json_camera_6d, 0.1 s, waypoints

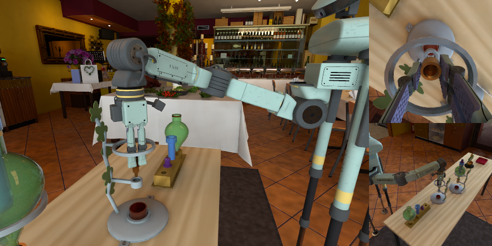R -127 84 522, 0 96 28, 49 24 -84, 29. Base. Camera 416, 0 -96 -28
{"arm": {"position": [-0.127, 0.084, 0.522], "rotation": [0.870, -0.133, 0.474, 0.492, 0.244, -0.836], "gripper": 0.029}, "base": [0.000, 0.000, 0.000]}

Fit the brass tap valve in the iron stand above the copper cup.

{"arm": {"position": [-0.127, 0.099, 0.526], "rotation": [0.871, -0.125, 0.476, 0.492, 0.243, -0.836], "gripper": 0.025}, "base": [0.001, 0.000, 0.000]}
